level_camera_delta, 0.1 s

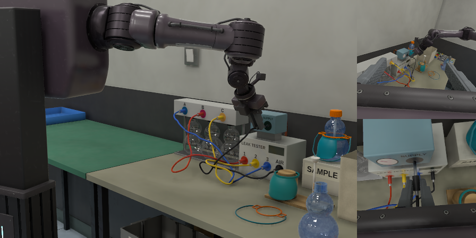R 272 317 1583, 39 85 34, 67 -1 -74, 12. L -280 44 1778, 95 7 -32, -30 -13 -94, 110. Base. Camera 522, 0 18 98, 100 0 0

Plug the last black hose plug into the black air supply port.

R511500509500500500488 L500500500500500500500 B500500500
